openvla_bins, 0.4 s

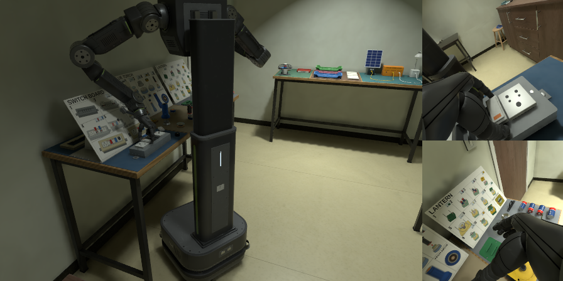R -50 -541 1831, -77 63 10, 7 -6 100, 81, tips 13 -10 103, 18 89 104, 3 90 105, -11 90 102, -24 88 86. L -303 0 1296, -11 98 16, -92 -16 36, 35, tips 12 -7 104, 12 -70 105, 6 -38 53, -8 -36 48, -18 -35 43. Base. Camera 567, -1 -92 -40

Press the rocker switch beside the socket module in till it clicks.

128 128 128 128 128 128 255 128 128 128 128 128 128 128 128 128 128 128 128 128 128 128 116 112 127 128 128 128 122 128 127 128 128 129 128 128 128 131 128 128 132 128 129 131 128 128 128
